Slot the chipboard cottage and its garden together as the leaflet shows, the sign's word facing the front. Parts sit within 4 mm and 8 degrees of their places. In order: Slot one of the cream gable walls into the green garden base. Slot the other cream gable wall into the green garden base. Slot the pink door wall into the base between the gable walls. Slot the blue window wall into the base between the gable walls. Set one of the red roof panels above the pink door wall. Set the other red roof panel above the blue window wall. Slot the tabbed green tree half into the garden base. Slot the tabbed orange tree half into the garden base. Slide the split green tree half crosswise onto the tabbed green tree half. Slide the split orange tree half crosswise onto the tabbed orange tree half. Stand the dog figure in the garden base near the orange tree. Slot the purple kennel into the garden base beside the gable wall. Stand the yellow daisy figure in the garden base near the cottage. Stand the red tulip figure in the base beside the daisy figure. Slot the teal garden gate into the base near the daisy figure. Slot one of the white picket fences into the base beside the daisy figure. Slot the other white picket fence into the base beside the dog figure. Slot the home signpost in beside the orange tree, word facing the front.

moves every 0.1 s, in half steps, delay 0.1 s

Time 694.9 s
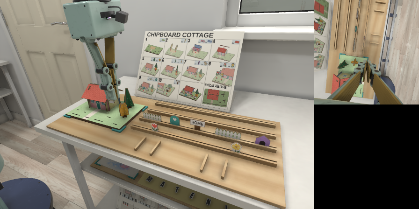C528 R459558382502600500455501411002e389378383

R457558571502500505500
R480574561
R492578544
R500562526
R502540512
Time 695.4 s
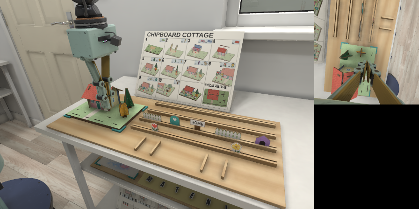C528 R450575396499600499455499411002e396384393

R502518501
hold
hold
R500500500
hold
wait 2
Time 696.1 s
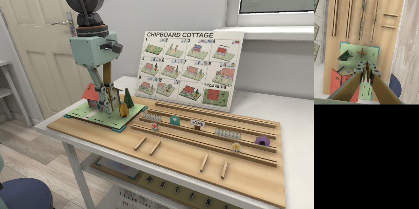C528 R451578397500600501455500411002e400387393

R500510500
R502518501
R502516501
R500506500
R499500497
R499502497
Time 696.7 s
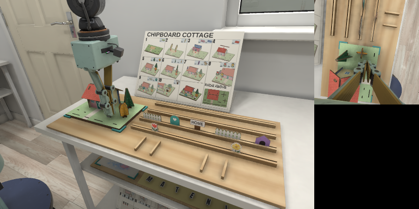C528 R451581397500600500455500411002e403389393

R500504500
R500506500
R500508500
R500508500
R500506500
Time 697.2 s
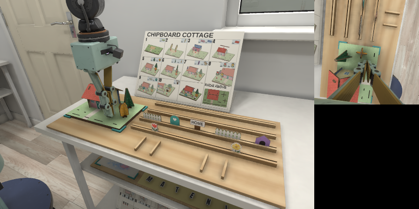C528 R451582397500600501455500411002e403389393

hold
hold
R500500500
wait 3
R500500500500500500510
R500500500500500500503
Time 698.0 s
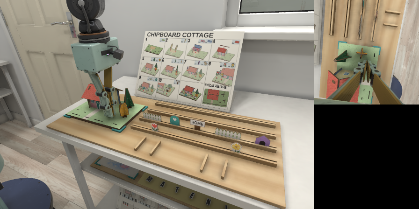C528 R451583397500600500455500411002e404390394

R500496500
R500484500
R500460500500502500500
R500430500500506500500
R508412497500512500540
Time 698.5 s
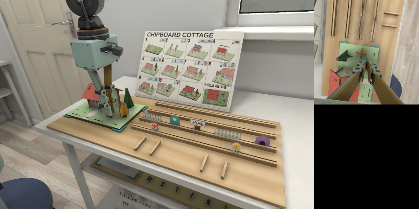C528 R451580397500600500455500411008e401387393

R526412489500522500500
R549428482501530503500
R575454473501536503500
R596476465499538502500
R604494460499540502500
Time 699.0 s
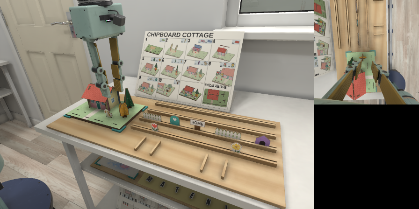C528 R460559394500600501436501423047e390379390

R604502460500540500500
R606508461499540497500
R603512462499538497500
R603514462497538497500
R604518460498540495500
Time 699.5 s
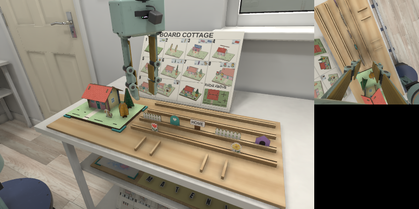C528 R487558383498600501413499451048e405390384

R603518462498540495500
R603520462500540496500
R603522462500538496500
R602522459498538495500
R603524462498540495500
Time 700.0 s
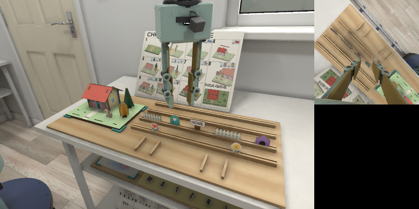C528 R511562374498600501402498482048e421407378

R603524462498540495500
R602526461498540495500
R602526459499538493500
R602526459499538493500
R602526461498538495500
